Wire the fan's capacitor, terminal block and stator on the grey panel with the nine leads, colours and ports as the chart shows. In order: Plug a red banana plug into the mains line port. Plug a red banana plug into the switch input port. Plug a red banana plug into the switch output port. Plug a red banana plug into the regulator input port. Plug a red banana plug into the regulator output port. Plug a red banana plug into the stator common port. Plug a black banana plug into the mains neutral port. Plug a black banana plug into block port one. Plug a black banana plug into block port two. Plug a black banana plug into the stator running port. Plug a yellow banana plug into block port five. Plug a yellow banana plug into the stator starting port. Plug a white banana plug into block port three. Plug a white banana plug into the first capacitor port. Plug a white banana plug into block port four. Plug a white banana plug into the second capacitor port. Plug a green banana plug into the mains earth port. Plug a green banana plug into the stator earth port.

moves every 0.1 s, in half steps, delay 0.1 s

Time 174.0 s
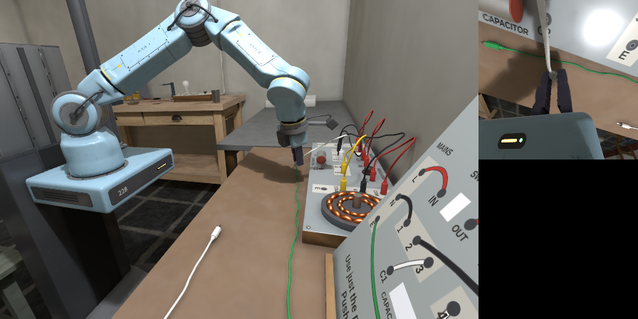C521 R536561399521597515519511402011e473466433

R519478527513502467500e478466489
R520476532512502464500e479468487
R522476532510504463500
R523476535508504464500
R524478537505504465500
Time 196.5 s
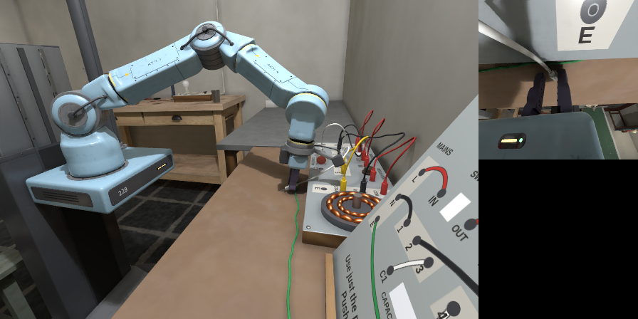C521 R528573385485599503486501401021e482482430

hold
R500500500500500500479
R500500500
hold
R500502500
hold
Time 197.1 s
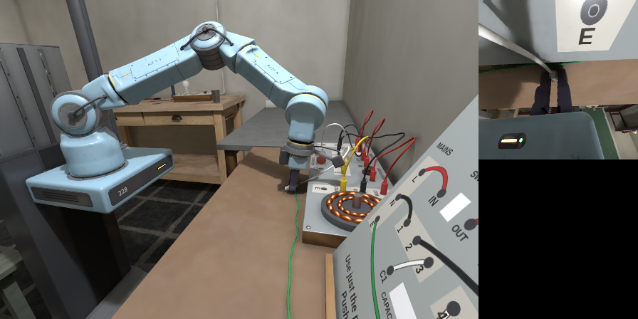C521 R528574385485599503486501401012e482483430

hold
hold
hold
R502476501499498497500
R503452503501496492500
R510448508502494479500
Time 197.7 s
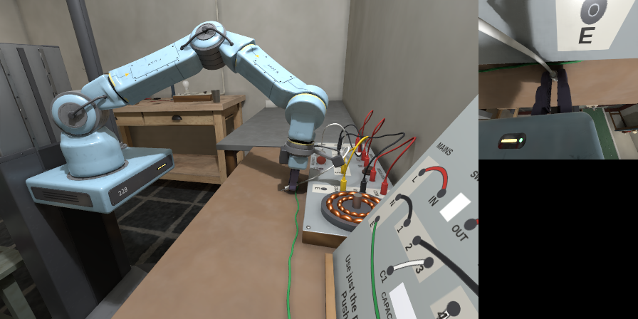C521 R528572385485599503487501401011e481481430

R516460509503492471500
R518468509503488467500
R517474511501488464500
R518476514502488462500e475458503
R518476514503488465500
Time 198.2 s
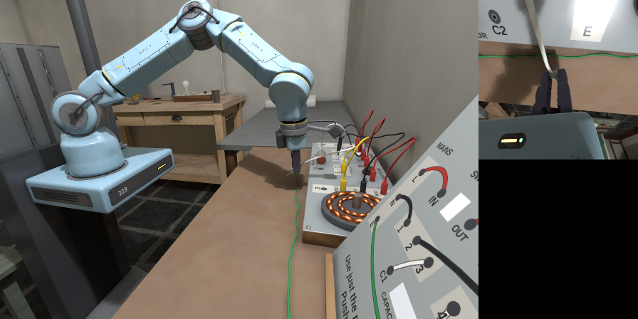C521 R532561387512599505496505400011e474468432

R517474511503488465500
R517476511503488465500
R518478514503488465500
R520478514503488465500
R520480514501486464500
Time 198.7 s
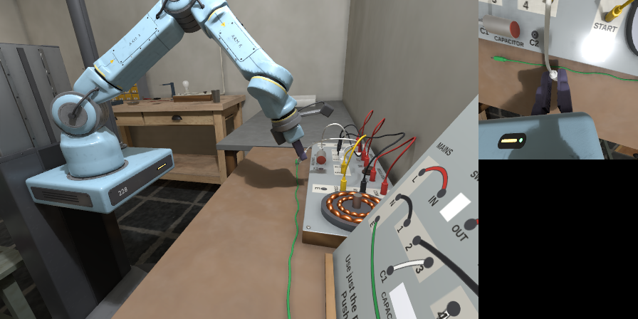C521 R537555391543589511510508401011e468457428

R521484517501486464500e494490483
R522488520504486463500e501500487
R524492520503486465500
R528496522501488464500
R533502524501488464500
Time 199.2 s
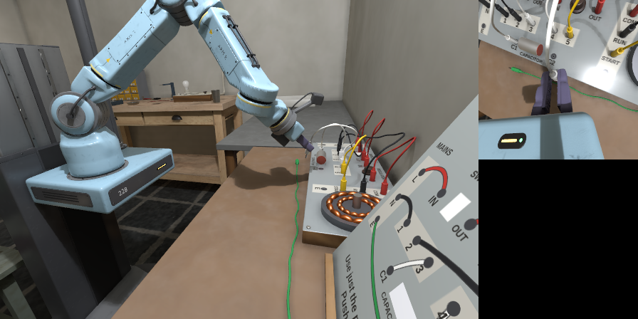C521 R543551396569570520524505403011e466455423

R542522523501492475500
R546542518501496486500
R533540513
R513528505
R504514501
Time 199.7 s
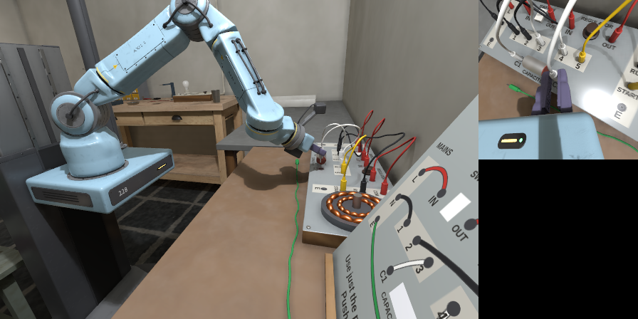C521 R553557401580555526530500405011e474465422

R502508501
hold
hold
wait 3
R500506500503500499500
R498510499
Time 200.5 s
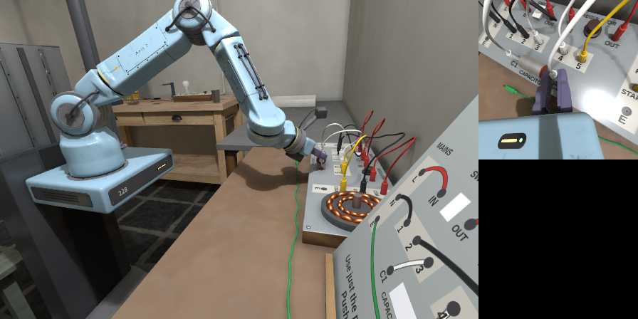C521 R554559401580555526530500405011e475467422

R498512499
R498512499
R500514500
R500514500
R499512502
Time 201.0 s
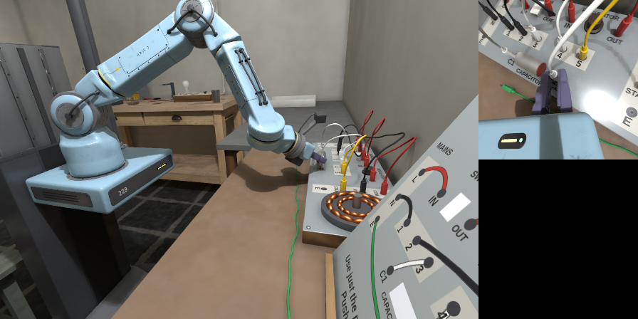C521 R553562401580554526530501405011e476469421

hold
hold
R499512502
R499518502
R500524500
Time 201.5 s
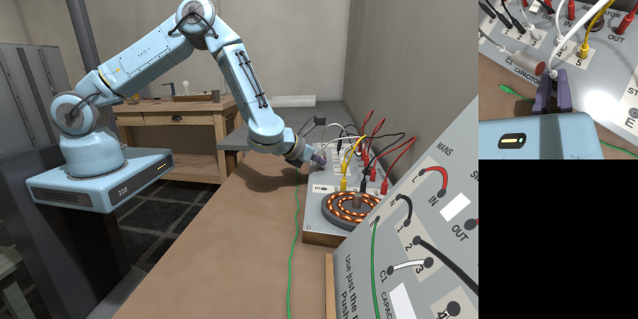C521 R553563401580553526530501405011e477470421

R502528501
R501522503
R499520502499500504500
hold
hold
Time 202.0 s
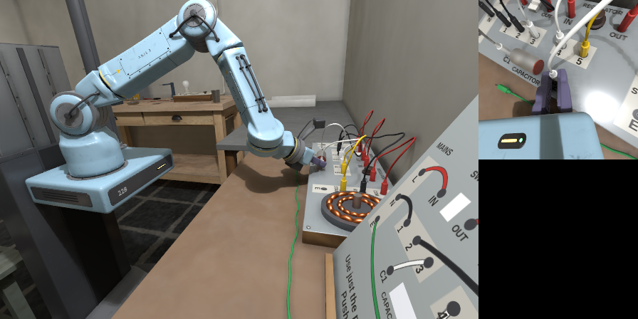C521 R553565401581552527531501405011e478472421

R499512502
R499504502
R499500502
R499498502
hold
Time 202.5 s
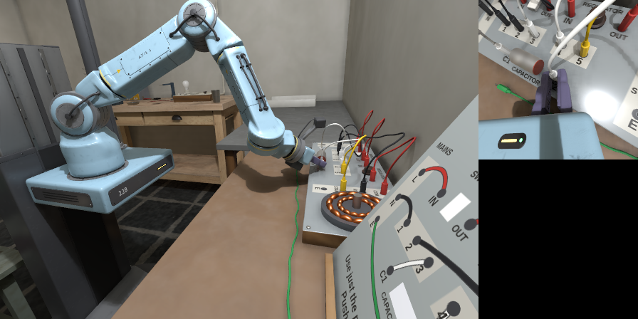C521 R553565401580554526531501405011e477471421

hold
R500498500500500500510
hold
hold
hold
R490492498502500501500
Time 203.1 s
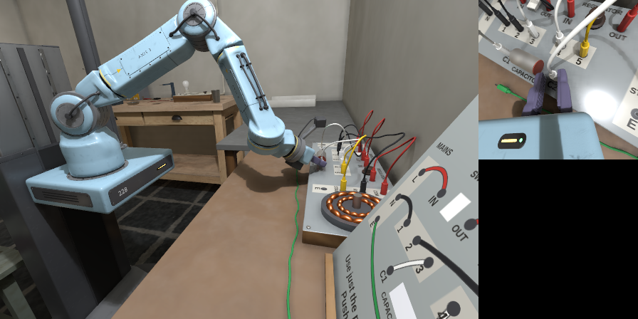C521 R553565401580554526530501405021e477471421

R474480490504502501500
R465472486507508503500
R467472485515518506500
R474476490520524508500
R475478492522526509500
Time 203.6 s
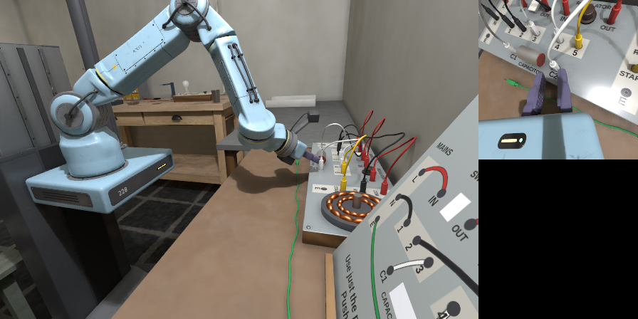C521 R547559399580555524523508403021e473464420

R477478493522526511500
R478478491522528511500
R479482494521528513500
R479484498521530513500
R482488502519530512500
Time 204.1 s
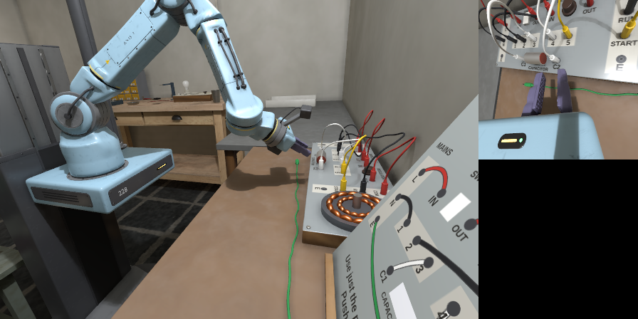C521 R541554396580559514496529404021e466455419

R488490504518528514500
R488494508519528516500
R491496512519526516500
R496500516517526516500
R499502519517526517500
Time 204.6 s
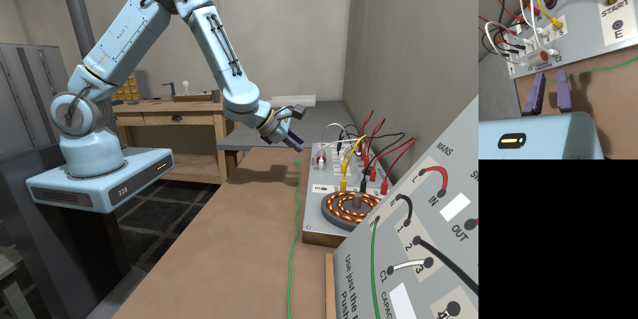C521 R537551398573568505466543416021e461448419

R499506523519526518500
R501510524520526519500
R502512527520524521500
R504510527520524521500
R503510529520524521500
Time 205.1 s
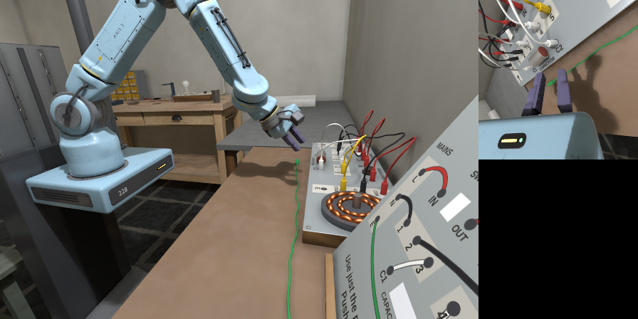C521 R537553404561579502439548436021e459446415

R503512529520522521500
R504510527520520519500
R504512527524520520500
R503512529524520520500
R503512529524520520500
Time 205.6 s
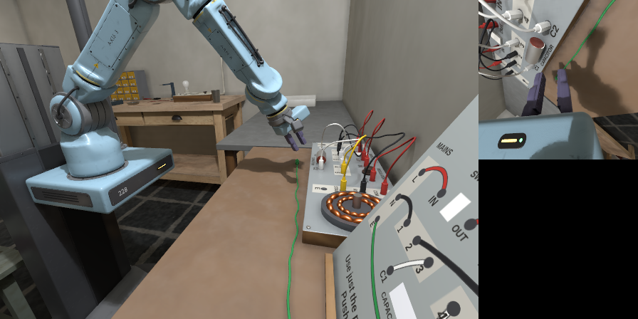C521 R538556413545589507419544461021e460451395

R503512531524520520500
R502514527525518519500
R504514527527518519500
R505514526525520519500
R504514527526520517500
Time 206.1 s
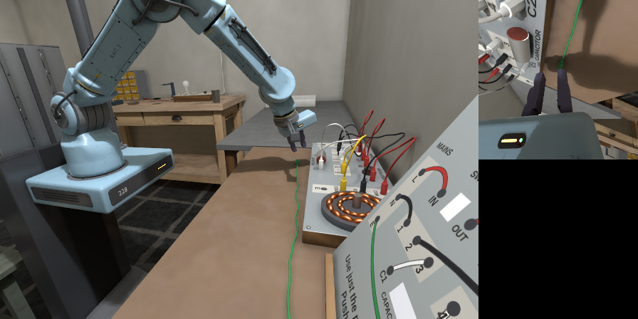C521 R539560420530593522406533487021e464461385

R504514527526518517500
R503514525526518517500
R504512523523516513500
R502510516518512509500
R501506509510508506500
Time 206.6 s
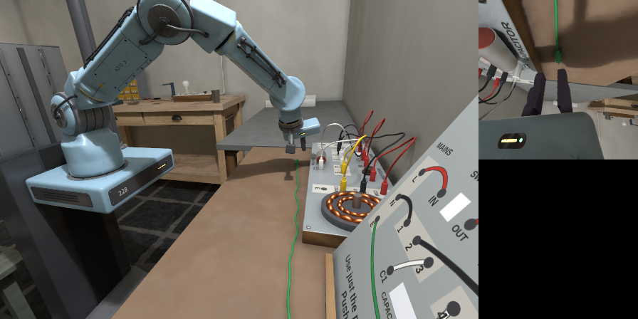C521 R540563428520590539402518510021e468471378

R500504506505506504500
hold
R502500501502500501500
hold
hold
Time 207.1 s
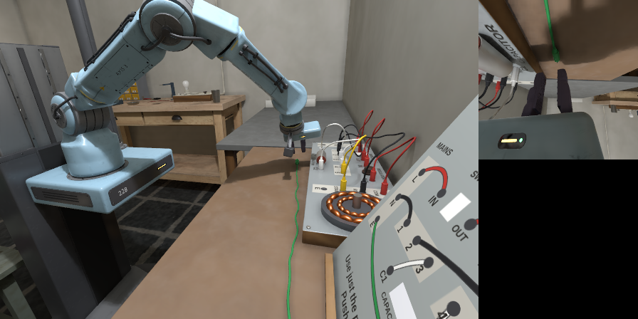C521 R540564429519588543402514515021e469473377

hold
hold
hold
R499512508503506499500
R500524515505512498500
R502532516505512498500
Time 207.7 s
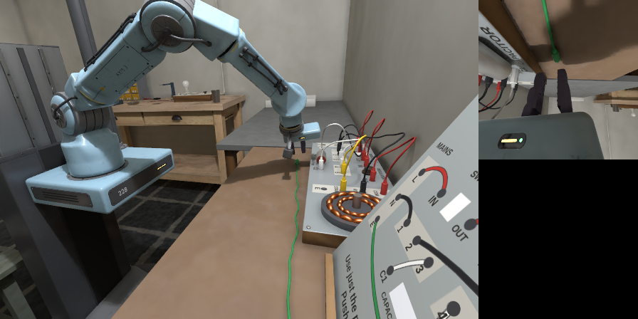C521 R540566430521588544403514519021e469474377

R504534512504510500500
R502534507
R502532501
R503518499
hold
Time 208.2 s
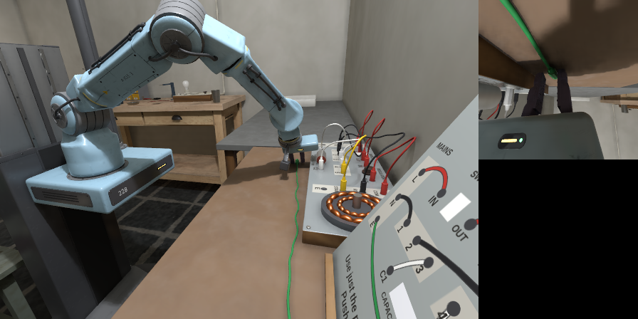C521 R541575432523586545404513524021e472479378

R500502500
R500502500500500500479
hold
R500502500
hold
hold
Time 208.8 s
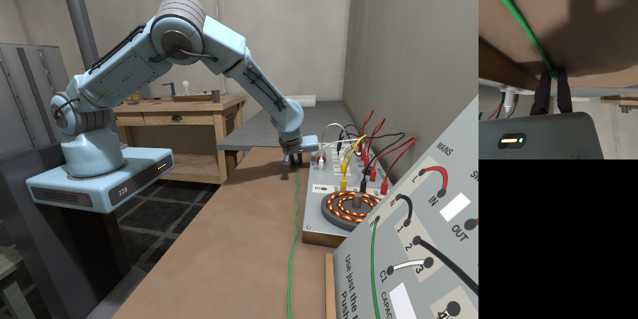C521 R541575432523586545404513524012e472480378

hold
hold
hold
R499476504499500497500
R498452510496498494500
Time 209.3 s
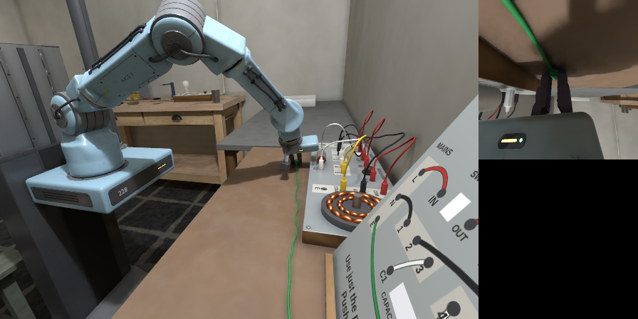C521 R541575432523586545404513524011e472480378

R496448531488492487500
R495462550480486481500
R495468561477484478500
R495470562475484475500
R493476562475484475500
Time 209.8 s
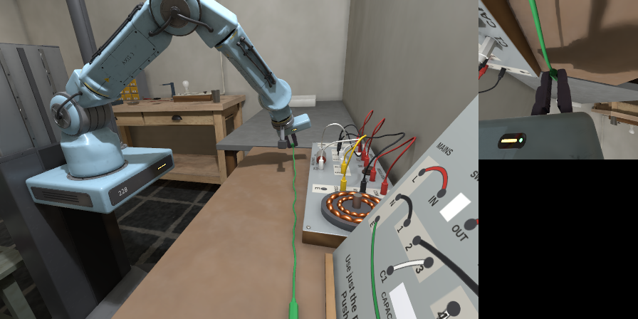C521 R540563443534588534406532511011e470465392

R493474562477482476500
R494472564477480476500
R495474562479482477500
R494474564477482476500
R492472564477480478500
